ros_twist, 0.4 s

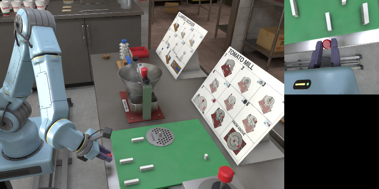R 403 -289 50, 70 1 -72, 2 -100 0, 21. Base. Camera 381 -883 660, 19 83 -53, 98 -22 0

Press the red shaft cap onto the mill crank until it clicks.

twist: {linear: {x: 0.040, y: 0.094, z: 0.188}, angular: {x: 0.00, y: 0.00, z: 0.14}}
gripper: {position: 0.011}
cmd_vel: {linear: {x: 0.000, y: 0.000}, angular: {z: 0.000}}
